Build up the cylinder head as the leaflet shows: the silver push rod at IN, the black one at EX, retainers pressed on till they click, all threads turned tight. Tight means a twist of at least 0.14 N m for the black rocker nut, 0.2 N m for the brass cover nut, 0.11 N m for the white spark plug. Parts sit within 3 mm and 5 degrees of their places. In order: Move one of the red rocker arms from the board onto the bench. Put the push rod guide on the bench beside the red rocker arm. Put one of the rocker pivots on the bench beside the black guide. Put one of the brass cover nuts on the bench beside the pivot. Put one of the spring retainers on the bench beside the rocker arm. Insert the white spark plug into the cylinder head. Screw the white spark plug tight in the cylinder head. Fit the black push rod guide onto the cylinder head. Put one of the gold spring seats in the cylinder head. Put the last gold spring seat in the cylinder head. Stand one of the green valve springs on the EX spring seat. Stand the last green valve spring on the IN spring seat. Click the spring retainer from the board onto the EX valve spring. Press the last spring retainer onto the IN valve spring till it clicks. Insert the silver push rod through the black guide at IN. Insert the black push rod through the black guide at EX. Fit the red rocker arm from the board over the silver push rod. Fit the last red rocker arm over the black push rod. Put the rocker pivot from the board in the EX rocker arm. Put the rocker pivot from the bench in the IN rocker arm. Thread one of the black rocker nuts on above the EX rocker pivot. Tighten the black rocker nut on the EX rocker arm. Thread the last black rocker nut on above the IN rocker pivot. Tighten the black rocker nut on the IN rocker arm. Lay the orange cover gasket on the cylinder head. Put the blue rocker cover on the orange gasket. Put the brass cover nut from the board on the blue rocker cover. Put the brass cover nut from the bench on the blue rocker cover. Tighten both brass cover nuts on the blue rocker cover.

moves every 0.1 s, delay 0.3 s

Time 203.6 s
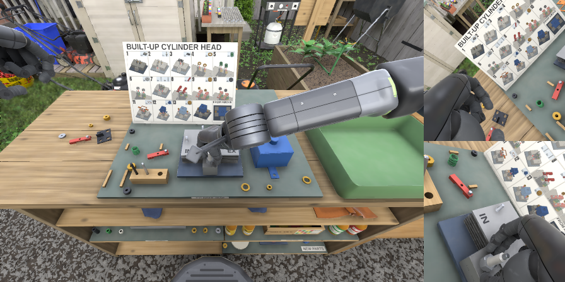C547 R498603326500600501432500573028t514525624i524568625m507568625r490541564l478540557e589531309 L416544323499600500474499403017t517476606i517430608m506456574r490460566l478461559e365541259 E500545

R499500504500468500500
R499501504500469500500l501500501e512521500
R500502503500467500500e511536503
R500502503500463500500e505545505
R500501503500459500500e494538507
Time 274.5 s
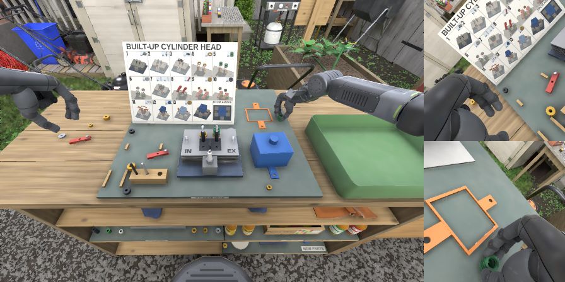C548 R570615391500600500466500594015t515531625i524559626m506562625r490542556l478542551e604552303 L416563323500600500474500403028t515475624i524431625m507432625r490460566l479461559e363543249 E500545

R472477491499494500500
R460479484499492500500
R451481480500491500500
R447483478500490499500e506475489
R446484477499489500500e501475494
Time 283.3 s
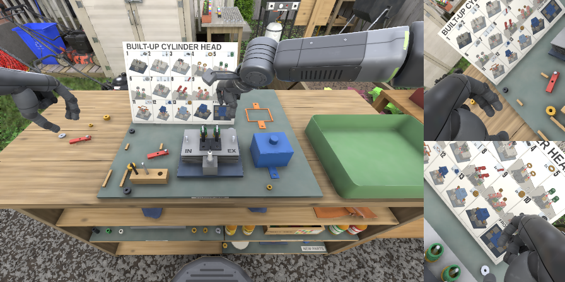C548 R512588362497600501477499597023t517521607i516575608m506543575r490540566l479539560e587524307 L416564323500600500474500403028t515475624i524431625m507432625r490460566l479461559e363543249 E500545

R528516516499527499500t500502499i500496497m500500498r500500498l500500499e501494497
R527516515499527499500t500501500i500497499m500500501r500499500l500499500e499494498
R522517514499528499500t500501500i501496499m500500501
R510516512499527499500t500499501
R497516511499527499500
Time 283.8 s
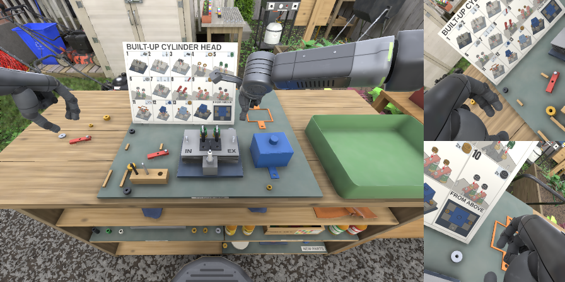C548 R528596370498600501526499597020t517523606i516573608m506543573r490541565l479539559e585527309 L416564323500600500474500403028t515475624i524431625m507432625r490460566l479461559e363543249 E500545

R482516509500527499500
R472517507500527499500
R470518505499524499500i499501500e465513510
R474519505499520500500
R482520504499514500500
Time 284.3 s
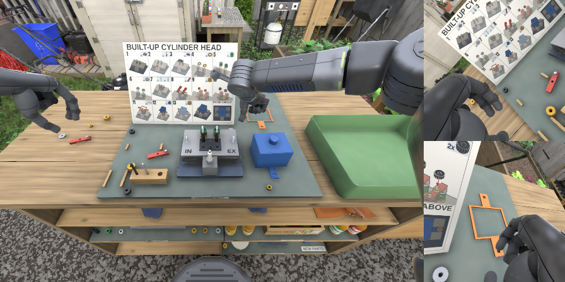C547 R528604374500600501569500572019t517523607i517570607m506543574r490540566l478539559e567534316 L416564323500600500474500403028t515475624i524431625m507432625r490460566l479461559e363543249 E500545

R489519504500508500500
R495516503
R498511504500501500500
R500506504
hold
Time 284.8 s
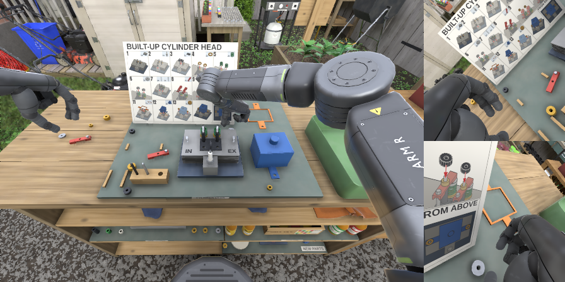C548 R519613374500600500586500550020t517523607i517571607m506543574r490540566l478539559e554544319 L416564323500600500474500403028t515475624i524431625m507432625r490460566l479461559e363543248 E500545

R499502503
hold
R499503503
R498507503
R498513502
R498517502
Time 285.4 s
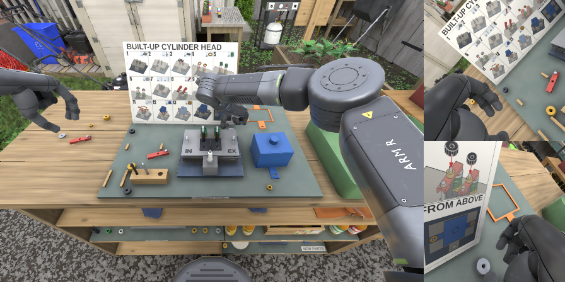C548 R519614374500600500587500550020t517523607i517571607m506543574r490540566l478539559e554545319 L416564323500600500474500403028t515475624i524431625m507432625r490460566l479461559e363543248 E500545

R498519503
R498516503
R498511503
R499506503
hold
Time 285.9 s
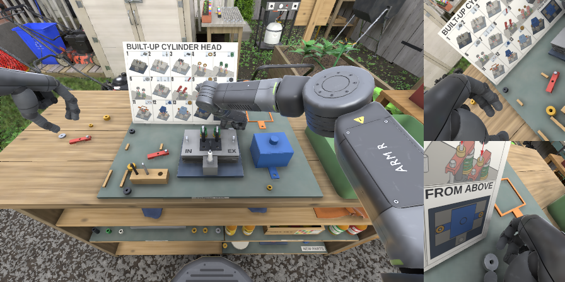C548 R518621374500600500587500550020t517523607i517571607m506543574r490540566l478539559e553549319 L416564323500600500474500403028t515475624i524431625m507432625r490460566l479461559e363543248 E500545

R499503504
Rt500503500i500497500
Rt501505500i501495500
hold
Ri501495500
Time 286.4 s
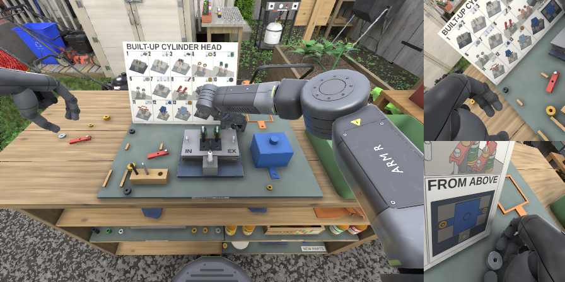C548 R518623374500600500587500550019t517523607i517571607m506543574r490540566l478539559e553550320 L416564323500600500474500403028t515475624i524431625m507432625r490460566l479461559e363543248 E500545

R499502503i500495500
Rt500501500i500495500
Rt499500500i499500500
Rt500504498i501496498m500500499r500501499l501501499
Rt501510495i502490495m500500497r500500497l501501498
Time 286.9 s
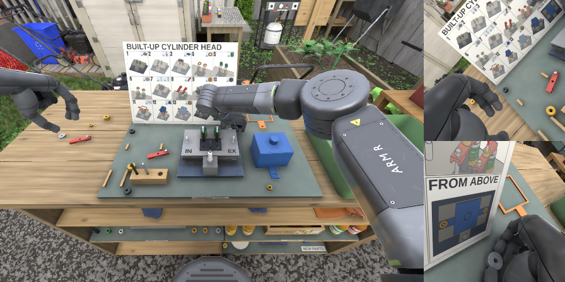C548 R518623374500600500587500550011t517528607i518564608m506543574r490540566l478539559e553550319 L416564323500600500474500403028t515475624i524431625m507432625r490460566l479461559e363543248 E500545

Rt502514494i503486493l501500497
Rm500500497r500500497l501500497
R499501503t501515493i502485492m500500497r500500497
Rm500500497r500500497l500500498
R499501504m500500497r500500497l500500498
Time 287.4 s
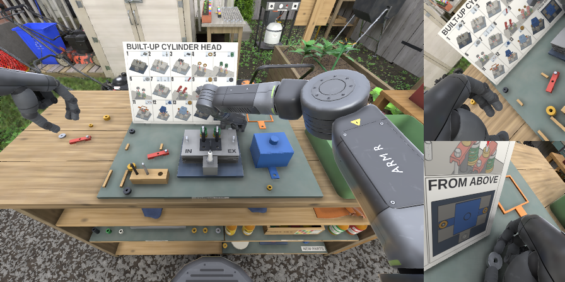C548 R518622374500600500587500550009t518529606i519563607m506543571r490540563l479539556e553550319 L416564323500600500474500403028t515475624i524431625m507432625r490460566l479461559e363543248 E500545

Rt501515492m500500497l500500498
Rm500500497r500501497l500501498
R498502503
Rm500501498l500501498
hold
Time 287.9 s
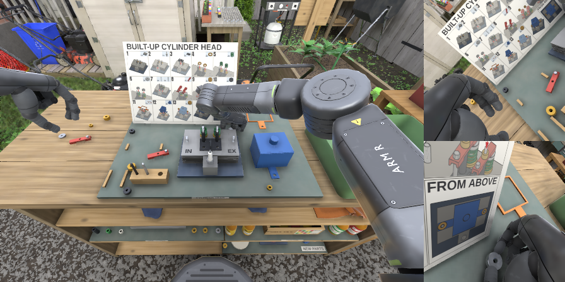C548 R518622374500600500587500550009t518529607i518563607m506543566r490540559l479539553e553550319 L416564323500600500474500403028t515475624i524431625m507432625r490460566l479461559e363543248 E500545

Rm500501498r499501499l500501499
R498503503
hold
Rr500502499
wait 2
R499499503
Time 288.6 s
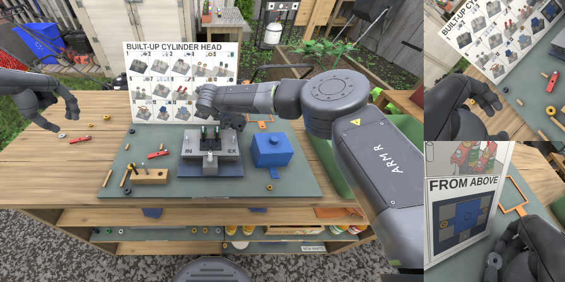C548 R518622374500600500587500550010t518529607i518563607m506545563r490543556l478541551e553550319 L416564323500600500474500403028t515475624i524431625m507432625r490460566l479461559e363543248 E500545

R499494503
R500485503500499500500e513472497
R502477503499497500500
R510472502499491500500
R520472501499483500500
R528476500500472501500
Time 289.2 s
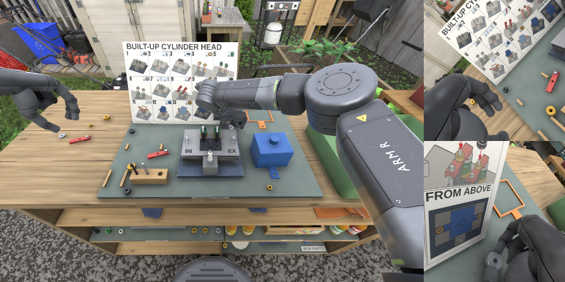C548 R518615374500600500585500552010t518529607i518563607m506545563r490543556l478541551e554545319 L416564323500600500474500403028t515475624i524431625m507432625r490460566l479461559e363543248 E500545

R531480498499463501500e571463476
R519482493499458500500
R500483487499457500500
R479484483500456500500
R464483480500456500500e526484482
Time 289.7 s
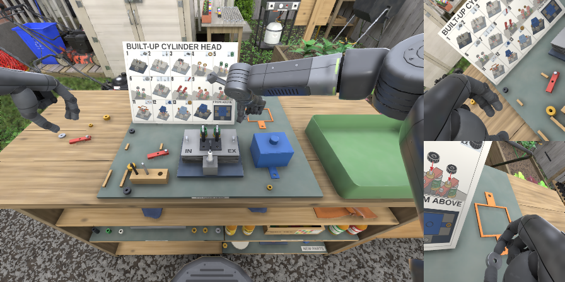C548 R530602372500600500547500588010t518529607i518563607m506545563r490543556l478541551e580532312 L416563323500600500474500403028t515475624i524431625m507432625r490460566l479461559e362543248 E500545

R457484479499456500500e516484486
R456484479499456500500e512487489
R461488481499460501500e508490492
R467494484499466501500
R476503489499476500500
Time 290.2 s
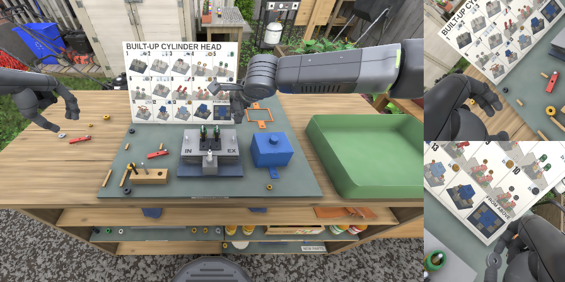C548 R516594361501600500477500597010t518529607i518563607m506545563r490543556l478541551e589529308 L416563323500600500474500403028t515475624i524431625m507432625r490460566l479461559e363543249 E500545

R486509495499486500500
R493510500
R498509502
R500505503500500500500
hold
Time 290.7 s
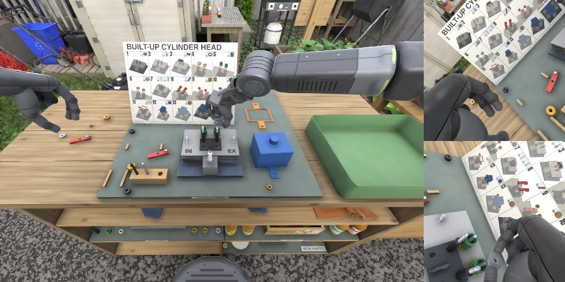C548 R503594354500600500435500576010t518529607i518563607m506545563r490543556l478541551e589532309 L416564323500600500474500403028t515475624i524431625m507432625r490460566l479461559e363543249 E500545

R500501503
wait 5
R500500503
hold
hold
hold
R499503503499500499500
R499504502497500498500
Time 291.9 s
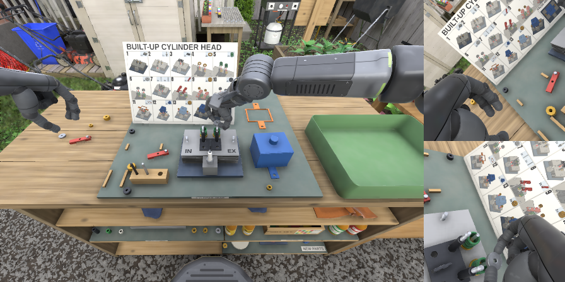C548 R503594354500600500435500576010t518529607i518563607m506545563r490543556l478541551e589532309 L416564323500600500474500403028t515475624i524431625m507432625r490460566l479461559e363543249 E500545

R499506502
R499508503
R499510503499500499500
R499509503
R499508503
R499505503t499515492i503484492
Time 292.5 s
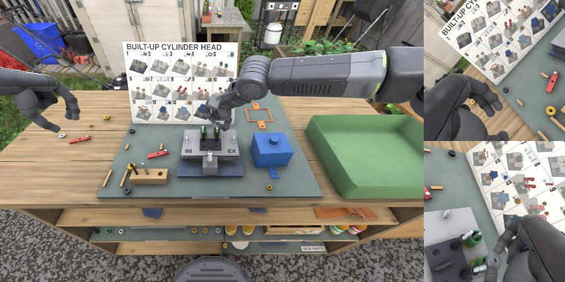C548 R503597354502600498435503576010t518529607i518563608m506545563r490543556l478541551e588533310 L416564323500600500474500403028t515475624i524431625m507432625r490460566l479461559e363543249 E500545

R500503503
R500502503
hold
hold
Rt502523486i505478486
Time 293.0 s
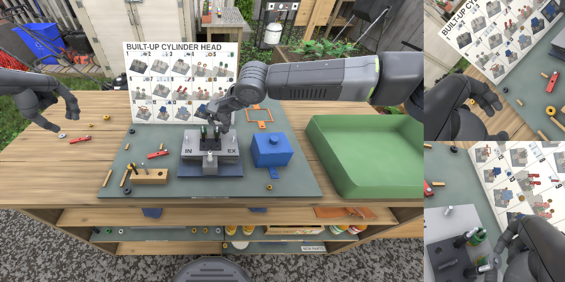C547 R503599354502600497435504576010t518529607i518563608m506545563r490543556l478541551e587534311 L416564323500600500474500403028t515475624i524431625m507432625r490460566l479461559e363543249 E500545

R500502503t502527482i506474481
R500505503t502528482
R500508503t502529481i506473481
R500511503t503529481
R500515503
